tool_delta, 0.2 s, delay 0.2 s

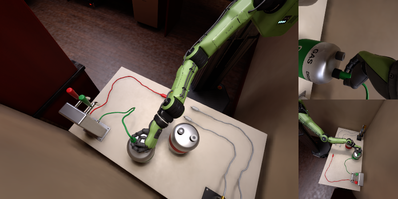R -77 600 96, -87 49 -2, 3 1 -100, 18, tips 12 27 125, 23 59 125, 5 59 125, -10 44 55. Base. Camera 856, -2 90 44, 100 3 0

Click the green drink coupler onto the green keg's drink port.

R491501495502501500486t502516496i499493498m501494498r500500500 B500500500
